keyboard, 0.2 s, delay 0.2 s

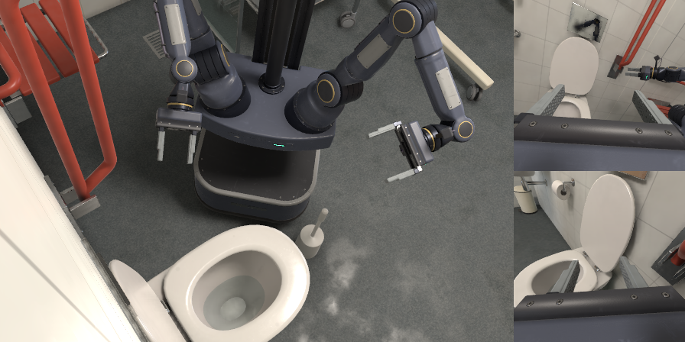R -105 1193 637, -5 40 -91, -98 -20 -4, 64. L 412 1134 631, -92 7 -39, -39 -28 88, 110. Camera 2041, 8 89 45, 100 -9 0

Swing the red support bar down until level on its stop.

R> a30 r37 w10 k7 q3 l3 x3
